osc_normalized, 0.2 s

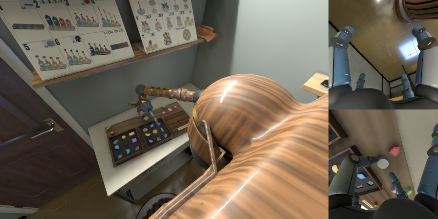R 656 -432 63, 0 0 -100, 2 -100 0, 57, tips 0 -38 179, 145 0 158, 0 39 179, -145 0 158. L 89 613 264, 0 0 -100, 0 -100 0, 195, tips 0 110 179, 110 0 179, 0 -110 179, -110 0 179. Base. Head -47 47. Camera 90 -58 855, 46 -50 -73, -73 -68 0

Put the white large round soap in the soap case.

[-0.001, 0.000, -0.068, 0.000, 0.000, 0.000, 0.50, 0.000, 0.038, 0.000, 0.000, 0.000, 0.000, 0.000, -0.038, 0.000, 0.000, 0.000, 0.000, 0.000, 0.000, 0.000, 0.000, 0.000, 0.000, -1.00, 0.000, 0.000, 0.000, 0.000, 0.000, 0.000, 0.000, 0.000, 0.000, 0.000, 0.000, 0.000, 0.000, 0.000, 0.000, 0.000, 0.000]
